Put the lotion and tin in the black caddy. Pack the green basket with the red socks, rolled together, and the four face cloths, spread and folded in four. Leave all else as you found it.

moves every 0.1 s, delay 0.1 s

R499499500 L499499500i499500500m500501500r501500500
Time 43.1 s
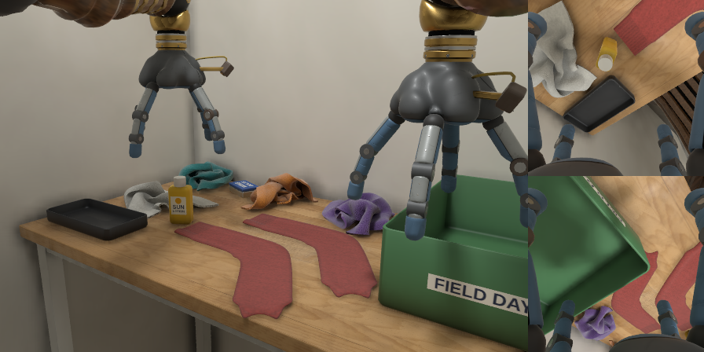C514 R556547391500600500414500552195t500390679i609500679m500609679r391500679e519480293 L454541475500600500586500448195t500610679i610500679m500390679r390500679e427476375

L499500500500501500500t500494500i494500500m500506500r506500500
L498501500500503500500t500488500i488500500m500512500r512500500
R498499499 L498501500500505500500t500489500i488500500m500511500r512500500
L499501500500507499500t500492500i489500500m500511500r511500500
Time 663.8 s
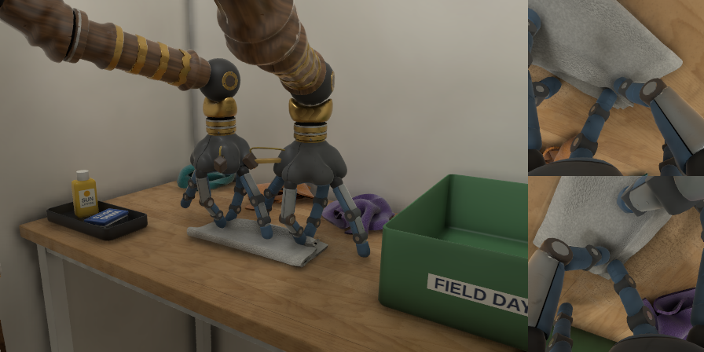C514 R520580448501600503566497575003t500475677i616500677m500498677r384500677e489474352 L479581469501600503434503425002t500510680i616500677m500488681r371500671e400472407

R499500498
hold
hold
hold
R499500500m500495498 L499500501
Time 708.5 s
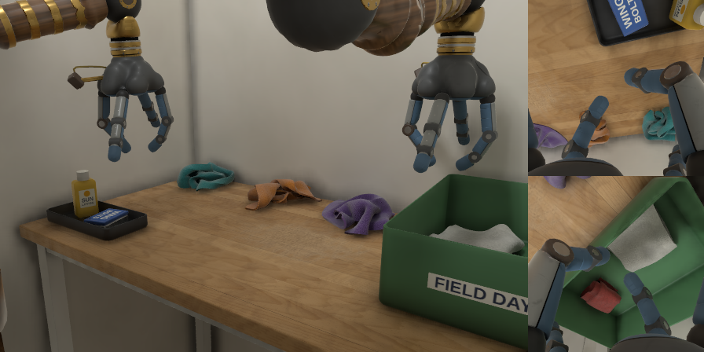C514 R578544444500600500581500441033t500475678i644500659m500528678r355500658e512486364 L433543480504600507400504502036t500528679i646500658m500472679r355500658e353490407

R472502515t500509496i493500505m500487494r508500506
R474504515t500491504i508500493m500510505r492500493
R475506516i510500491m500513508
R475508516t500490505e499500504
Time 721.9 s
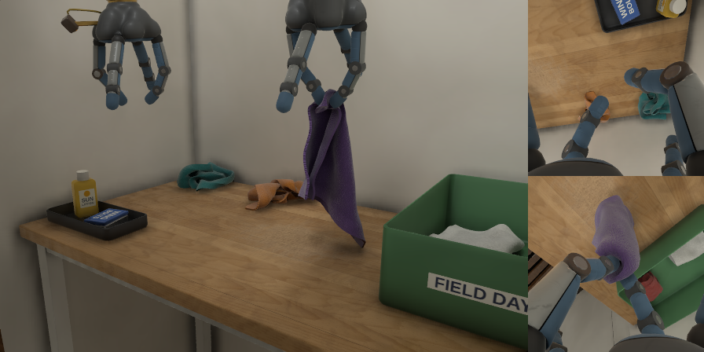C514 R525516439507599512585500448004t500492678i646500657m500516680r354500658e478469338 L433518480504600507400504502036t500528679i633500668m500472679r369500670e353466407

Li495500503r505500503
Li495500503r505500503
Li495500503r505500503
Li495500503r505500503
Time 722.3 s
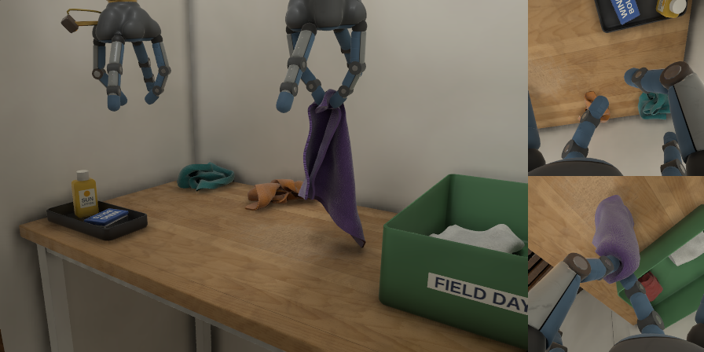C514 R525516439507599512585500448004t500492678i646500657m500516680r354500658e478469338 L433518480504600507400504502036t500528679i627500671m500472679r375500673e353466407

L500499498i495500503r505500503
Li495500503r505500503
Li495500503r505500503
Li495500503r505500503
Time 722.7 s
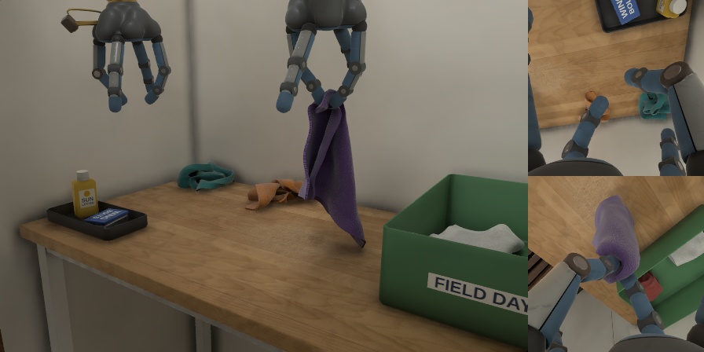C514 R525516439507599512585500448004t500492678i646500657m500516680r354500658e478469338 L433518480504600507400504502036t500528679i621500675m500472679r381500676e353466407

Li495500503r504500502
Li495500503r502500501
L501501499500499499500i495500502r500500499
R499499500500501500500 L502503498500496497500i496500502r500500499
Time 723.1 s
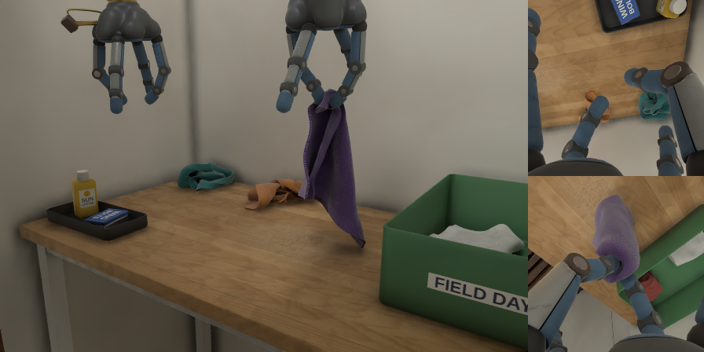C514 R525516439507599512585500448004t500492678i646500657m500516680r354500658e478469338 L434518480505600507400505502036t500528679i615500678m500472679r385500679e353466407

R498499500500503500500 L503505497500493496500i497500501r501500500
R498499501501504500500 L504507497500491494500i497500501r505500502
R498499502501505500500 L504509497500489493500i498500501
R497498502500506501500 L505510497501487492500i498500501r505500502
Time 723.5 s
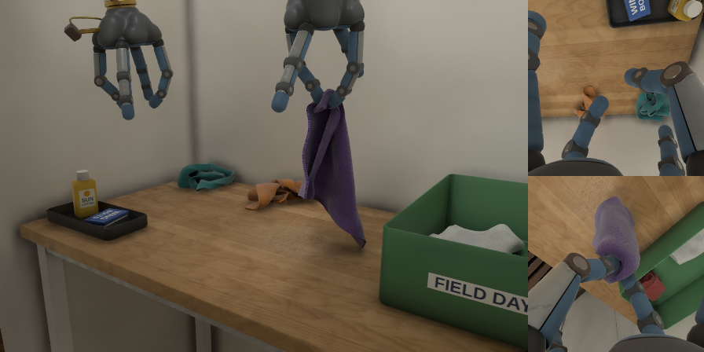C514 R525516440507599512583501444004t500492678i646500657m500516680r354500658e478469338 L435521480511599508401512490036t500528679i611500680m500472679r388500679e351465405

R497498502500506501500 L506511497501487491500r504500501
R498499502501506501500 L506512497500487491500i499500500r503500501
R498499502501506501500 L506512497500486491500r503500501
R497499502500506501500 L506511497501486491500r503500501
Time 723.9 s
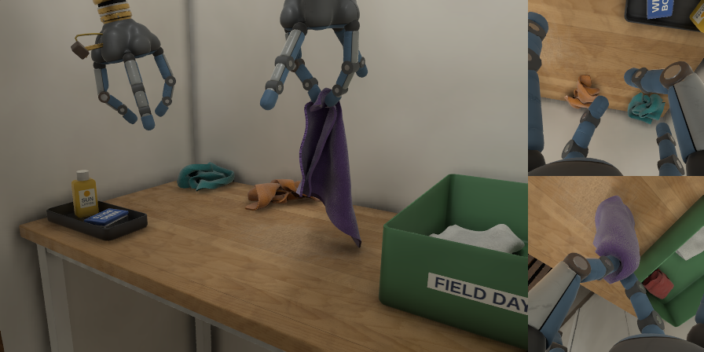C514 R524515441507599512577502436004t500492678i646500657m500516680r354500658e479469339 L439527479521597512408524470036t500528679i609500681m500472679r393500681e347464401

R497499502500506501500 L506511496501487491500i498500500
R498498502500506500500 L506512496500487490500
R498498502501506500500 L506512497500486490500i497500501r502500500
R498499503501506501500 L506512497501486491500i496500501
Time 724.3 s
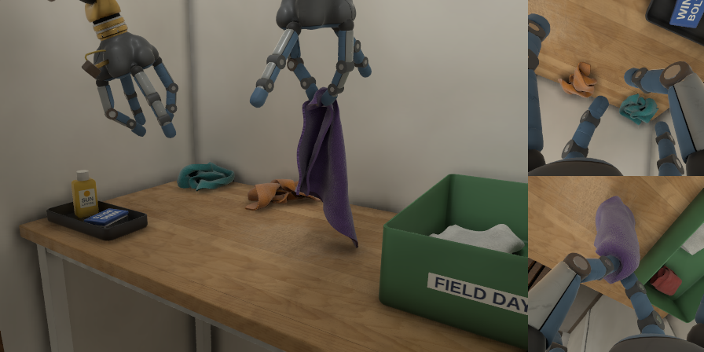C514 R523515442507599511571503430004t500492678i646500657m501516680r354500658e479469341 L442532478530594517418535454036t500528679i607500681m500472679r395500682e343463397

R497499503500506501500 L506511496501487491500r502500500e493497492
R497499502500506501500 L507511496500487491500r503500501e494497492
R498499502501506501500 L507511496500487491500i497500501
R498499502501507501500 L507509494499487490500r503500501
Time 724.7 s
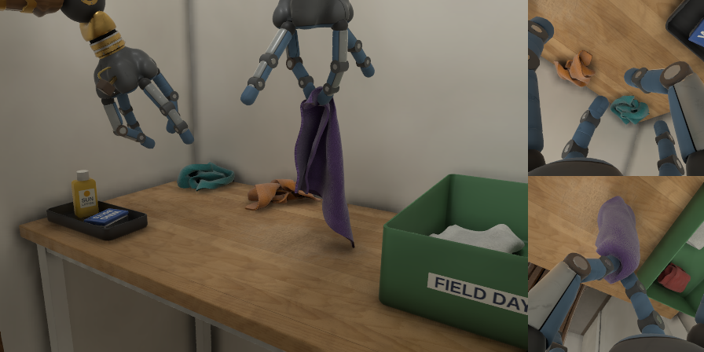C514 R521515444507599511563504423004t500492678i646500657m501516680r354500658e480469342 L445538477539589525438546436036t500528679i603500682m500472679r399500682e340462392

R497499501500507501500 L507508491498489489500r501500500
R497499501500506501500 L507507490498490488500
R498498502500506501500 L508506490497490487500r501500500
R498498503500506500500 L508506489496491487500
